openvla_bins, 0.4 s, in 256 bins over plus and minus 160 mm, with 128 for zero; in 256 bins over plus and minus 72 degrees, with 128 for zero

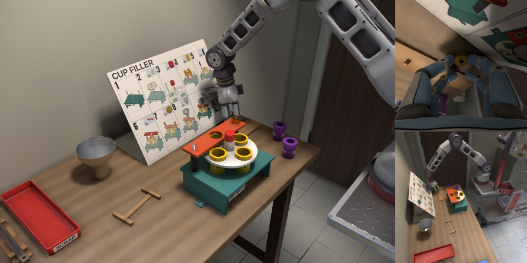R 128 -39 1223, 21 83 52, 8 -55 83, 21, tips 19 -18 147, 18 19 147, -18 16 147, -18 -17 147. Base. Camera 657, -1 -84 -55

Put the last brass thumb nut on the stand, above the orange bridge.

128 119 121 128 124 126 6 128 146 120 128 102 115 128 103 116 128 153 116 128 128 128
